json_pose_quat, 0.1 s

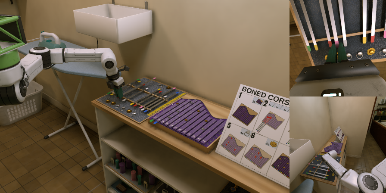R 881 -155 48, 22 -8 -97, -35 -94 0, 10. Base. Camera -269 -798 752, 81 34 -48, 38 -93 -3
{"arm": {"position": [0.881, -0.155, 0.048], "rotation": [0.019, 0.977, -0.176, 0.118], "gripper": 0.010}, "base": [0.000, 0.000, 0.000]}

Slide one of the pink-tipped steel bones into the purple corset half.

{"arm": {"position": [0.881, -0.154, 0.067], "gripper": 0.000}}
